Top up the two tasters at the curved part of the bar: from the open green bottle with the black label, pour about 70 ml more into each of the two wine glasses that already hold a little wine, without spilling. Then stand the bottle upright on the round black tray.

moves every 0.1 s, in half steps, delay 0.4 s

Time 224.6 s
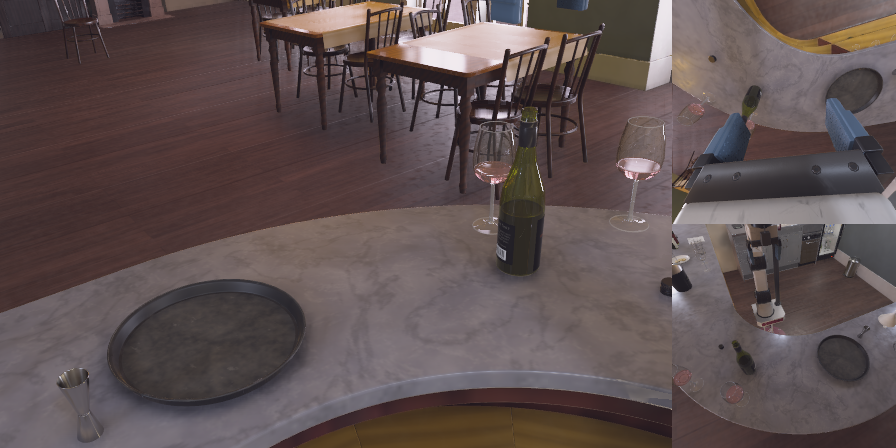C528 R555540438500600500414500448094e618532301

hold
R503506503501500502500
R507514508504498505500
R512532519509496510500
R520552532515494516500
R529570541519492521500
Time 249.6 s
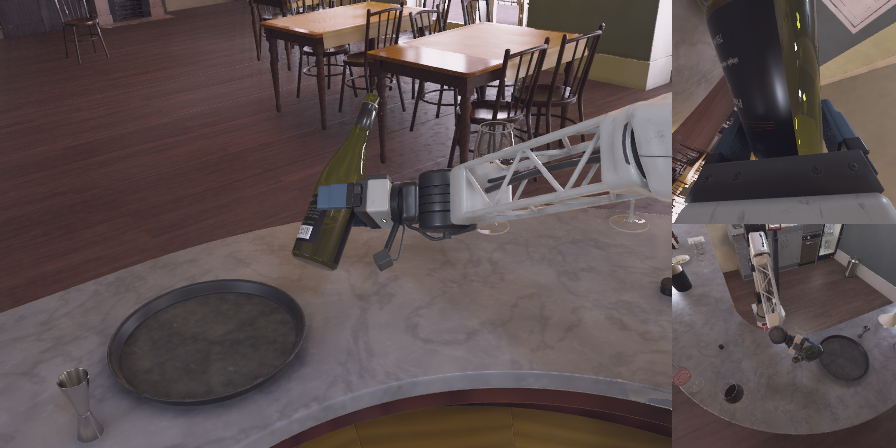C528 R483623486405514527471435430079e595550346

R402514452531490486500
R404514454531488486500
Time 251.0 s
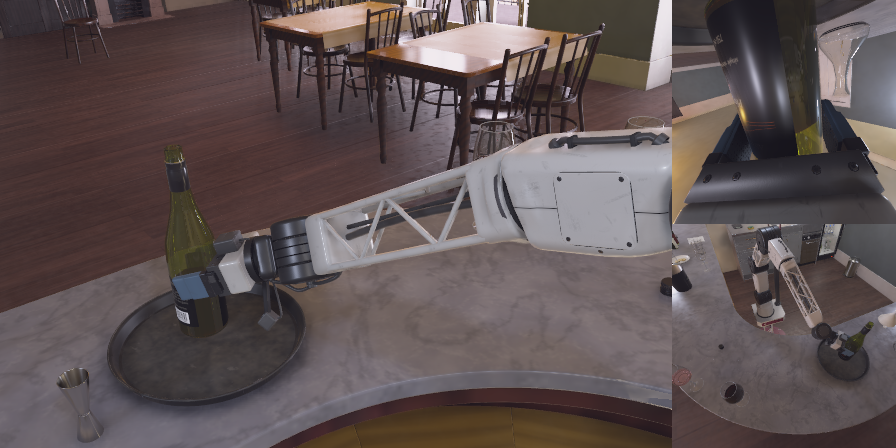C528 R434635462406527519480499402079e576556347

hold
hold
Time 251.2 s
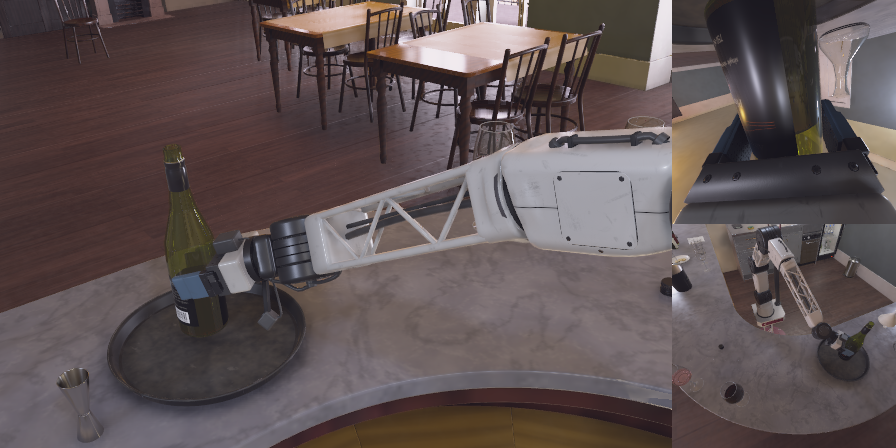C528 R433635462406528520480500402079e576556347

hold
hold
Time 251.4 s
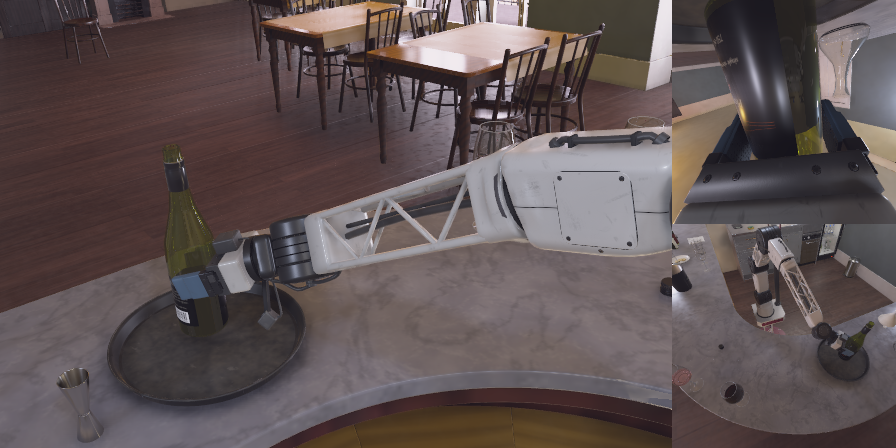C528 R433635462406528520480500402079e576556347

hold
hold
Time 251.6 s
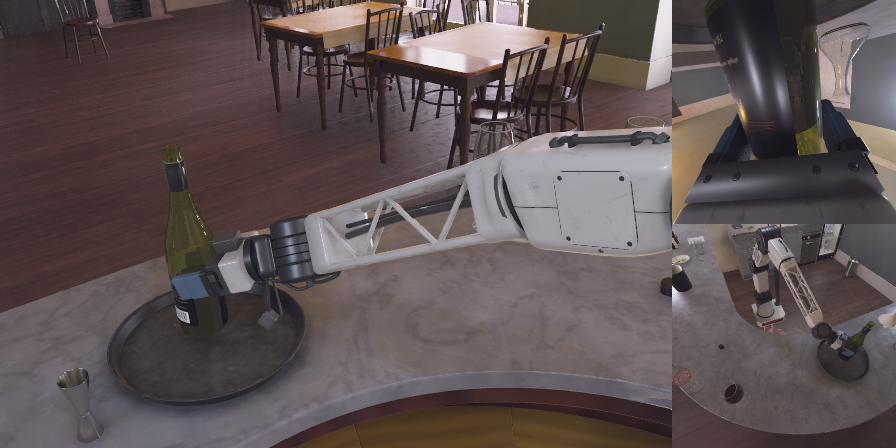C528 R433635462406528520480500402079e576556347

hold
hold
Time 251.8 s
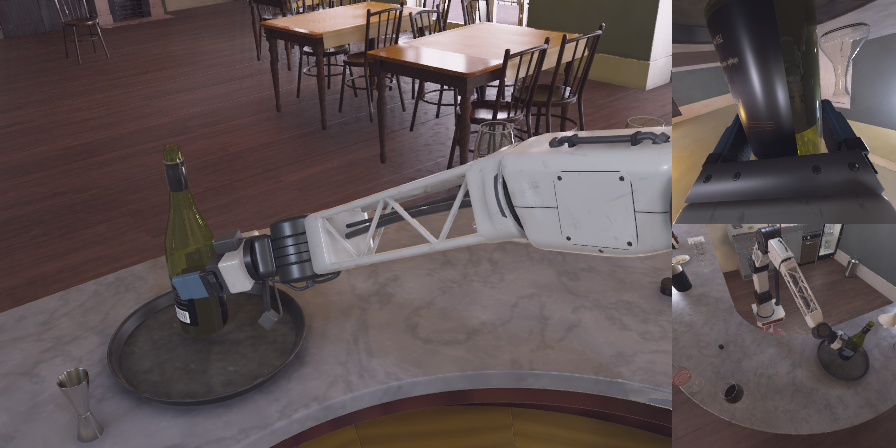C528 R433635462406528520480500402079e576556347

hold
hold
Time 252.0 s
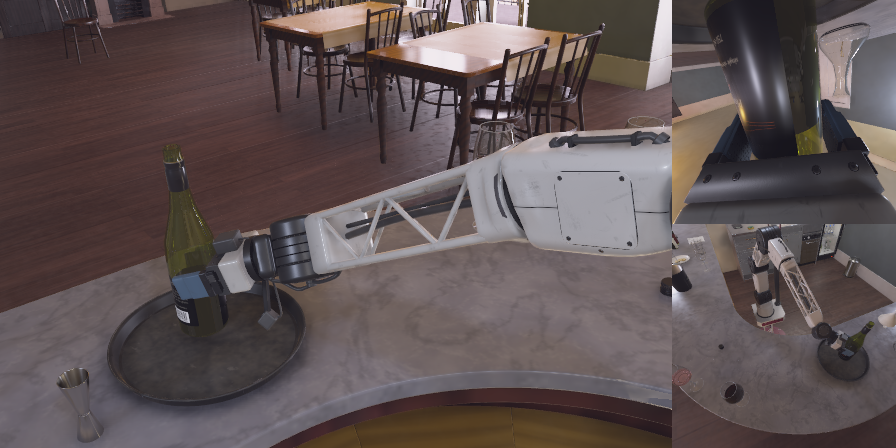C528 R433635462406528520480500402079e576556347

hold
hold
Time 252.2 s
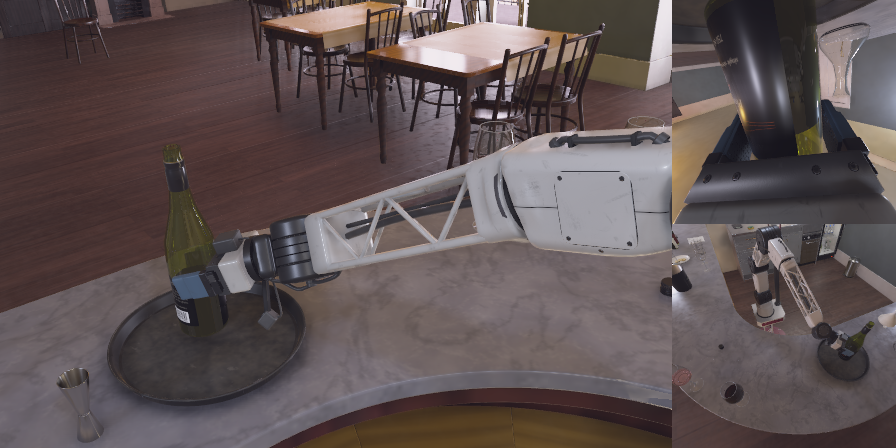C528 R433635462406528520480500402079e576556347

hold
hold
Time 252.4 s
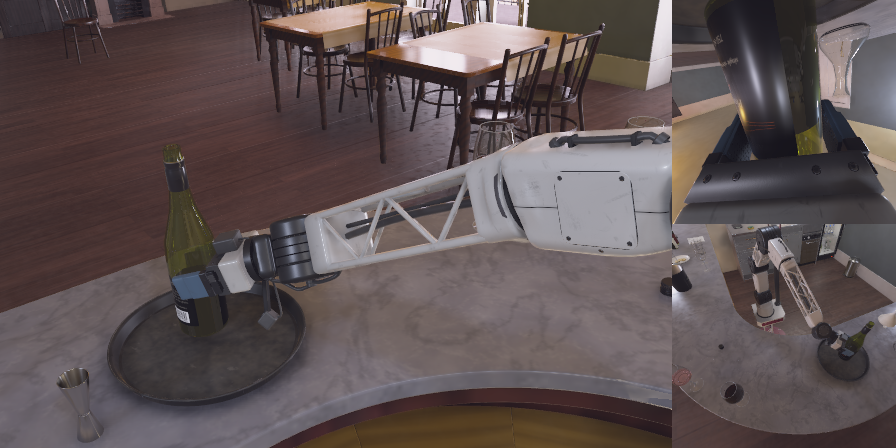C528 R433635462406528520480500402079e576556347

hold
R502504499
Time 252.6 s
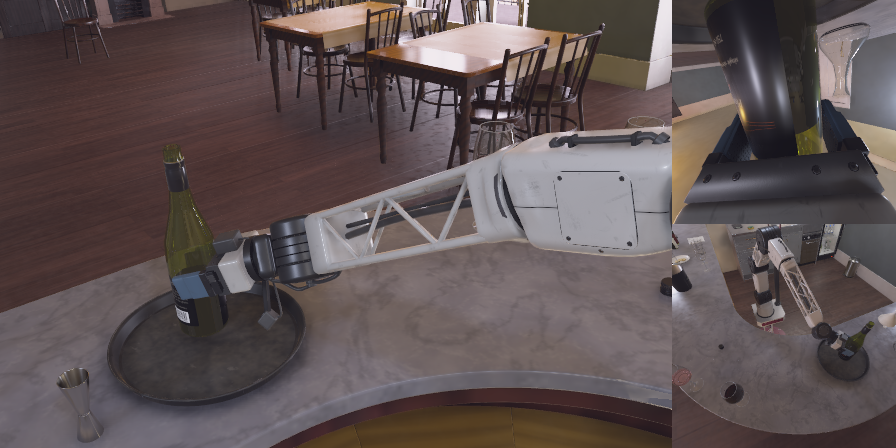C528 R433635462406528520480500402079e576556347

R502514499
R500524500
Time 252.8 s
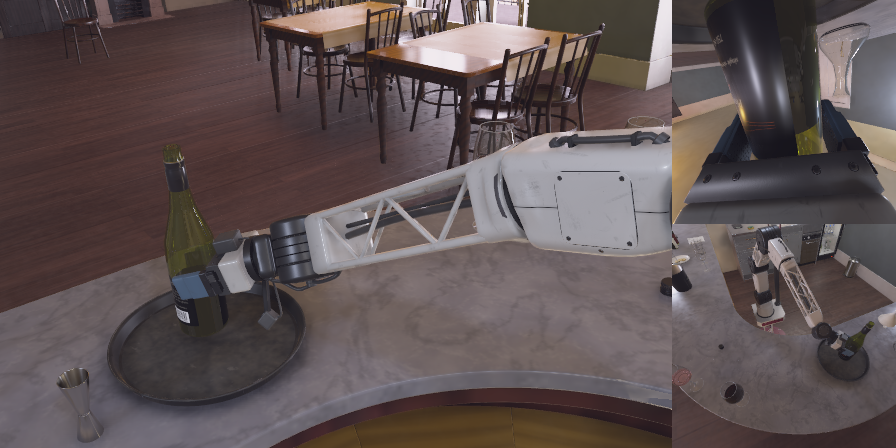C528 R433635462406528520480500402079e576556347

R500526500
R500524500
